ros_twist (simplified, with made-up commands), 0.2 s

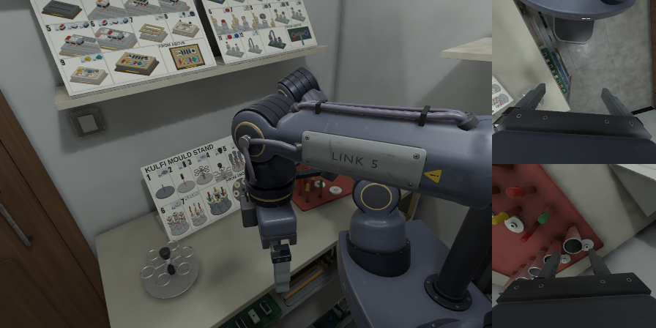R 197 -695 134, -8 -25 -97, 94 -33 0, 56. L 377 24 376, 0 0 -100, 0 100 0, 110. Base. Camera 424 317 727, -5 -86 -51, -99 11 -9

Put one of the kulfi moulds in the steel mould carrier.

right_twist: {linear: {x: -0.002, y: 0.007, z: -0.095}, angular: {x: 0.01, y: 0.00, z: 0.05}}
right_gripper: {position: 0.056}
left_twist: {linear: {x: 0.000, y: 0.000, z: 0.000}, angular: {x: 0.00, y: 0.00, z: 0.00}}
left_gripper: {position: 0.110}
cmd_vel: {linear: {x: 0.000, y: 0.000}, angular: {z: 0.00}}
